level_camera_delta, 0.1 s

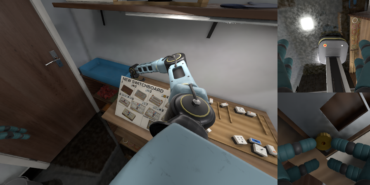R -35 581 571, -4 100 -3, 39 -1 -92, 19, tips 18 -18 109, 19 17 109, -19 13 108, -19 -15 107. L -464 353 76, 0 100 0, 58 0 81, 112, tips 19 66 131, 19 -66 131, -19 -66 131, -19 66 131. Base. Head -54 46. Camera 624, 0 72 70, 100 0 0

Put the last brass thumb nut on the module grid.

R499500510501562500485t500502499i500496498m500501499r500500500 L500500500500500500500 B500500500 E501500
